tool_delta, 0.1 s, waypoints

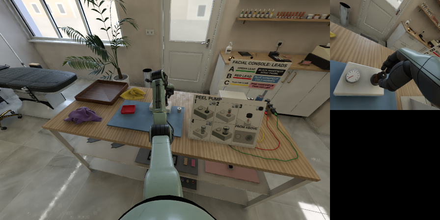R 6 545 761, -1 100 0, 53 1 85, 30, tips 20 31 149, 31 81 150, 8 81 150, -14 49 79. Camera 691, 0 66 75, 100 0 0

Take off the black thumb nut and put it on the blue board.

R502500500499499540501t500500500i500500500m500500500r500500501
